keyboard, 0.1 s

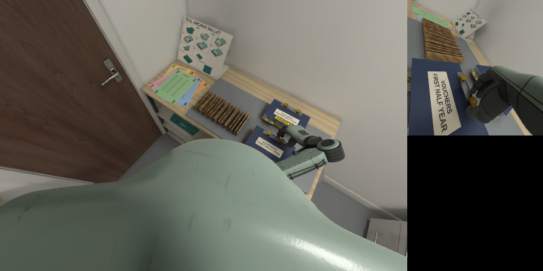R 441 723 314, -2 100 8, -10 -8 99, 33, tips 20 30 148, 31 82 150, 8 82 149, -13 49 79. Base. Camera 1627, 0 90 43, 100 0 0

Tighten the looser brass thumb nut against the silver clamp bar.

> x1
